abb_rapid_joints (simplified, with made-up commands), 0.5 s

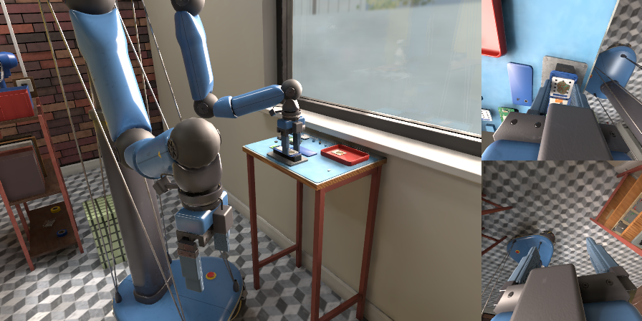R joints 32 16 98 0 -114 -32, 453 -450 111, 0 0 -100, 0 -100 0, 94. L joints 10 -1 107 0 -106 -47, 419 278 43, 0 0 -100, -60 -80 0, 42. Torso joints 737. Base. Camera 694 -839 495, -37 84 -39, 93 38 -6
T_ROB_R: MoveAbsJ [32.1,15.9,98.1,0.0,-114.0,-32.1], v10, fine, tool0;
T_ROB_R: g_MoveTo 94.0;
T_ROB_L: MoveAbsJ [10.4,-1.4,107.4,-0.1,-105.7,-47.0], v10, fine, tool0;
T_ROB_L: g_MoveTo 41.9;
Set_torso [737.0];
Set_base [0.0,0.0,0.0];

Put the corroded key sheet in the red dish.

T_ROB_L: MoveAbsJ [10.4,-1.1,108.6,-0.1,-107.4,-47.0], v10, fine, tool0;
T_ROB_L: g_MoveTo 36.2;
Set_base [-0.1,0.0,0.0];
